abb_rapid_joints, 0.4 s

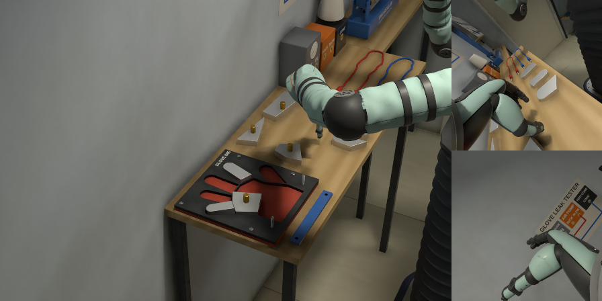R joints 44 15 -14 138 26 -91 149, 480 -73 482, 59 79 17, 81 -59 -5, 81, tips 13 -10 103, 18 89 104, 3 89 105. L joints 70 56 -80 96 122 -50 -32, 453 113 83, -5 0 -100, -6 100 0, 29, tips 13 -10 104, 13 -68 105, 5 -36 63. Torso joints 280. Base. Camera -44 1471 1096, 40 -69 -60, -87 -49 -2
T_ROB_R: MoveAbsJ [44.3,14.5,-13.6,138.1,26.1,-91.5,148.6], vmax, fine, tool0;
T_ROB_R: g_MoveTo 80.6;
T_ROB_R: Set_thumb [12.6,-10.2,103.3];
T_ROB_R: Set_index [17.8,89.0,104.3];
T_ROB_R: Set_middle [3.4,89.5,105.3];
T_ROB_L: MoveAbsJ [69.8,55.6,-80.3,96.1,121.6,-50.5,-32.4], vmax, fine, tool0;
T_ROB_L: g_MoveTo 29.4;
T_ROB_L: Set_thumb [13.0,-10.2,104.2];
T_ROB_L: Set_index [12.5,-68.2,105.4];
T_ROB_L: Set_middle [4.9,-36.1,62.6];
Set_torso [280.0];
Set_base [0.0,0.0,0.0];

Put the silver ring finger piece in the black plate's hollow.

T_ROB_R: MoveAbsJ [44.1,14.6,-13.6,138.1,26.1,-91.3,148.5], vmax, fine, tool0;
T_ROB_L: MoveAbsJ [74.5,40.2,-82.8,88.7,128.3,-57.1,-29.1], vmax, fine, tool0;
T_ROB_L: g_MoveTo 29.8;
T_ROB_L: Set_thumb [13.1,-9.9,104.6];
T_ROB_L: Set_index [12.7,-68.6,105.7];
T_ROB_L: Set_middle [5.0,-36.1,62.7];
